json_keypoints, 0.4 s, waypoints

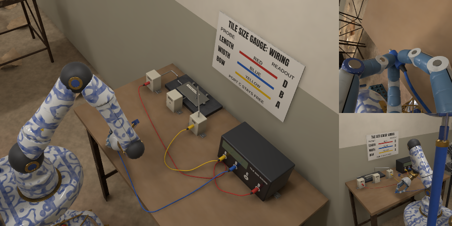R 394 33 55, 7 83 -56, -5 -55 -83, 7, tips 0 -9 144, 14 4 146, -11 3 146. Base. Camera 25 -820 1166, 42 53 -73, 80 -61 1
{"arm": {"points": [385.4, -66.1, 121.7, 395.1, 40.7, 66.1, 393.6, 25.6, 43.5], "thumb": [0.0, -9.0, 144.4], "index": [13.6, 4.3, 145.7], "middle": [-11.2, 3.3, 145.8]}, "base": [0.0, 0.0, 0.000]}

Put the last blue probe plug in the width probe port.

{"arm": {"points": [401.5, -57.3, 150.0, 448.0, 37.4, 92.0, 443.1, 27.5, 75.3], "thumb": [0.0, -6.6, 143.3], "index": [4.1, 1.9, 141.0], "middle": [-1.3, 1.8, 141.4]}, "base": [0.1, 0.0, 0.000]}
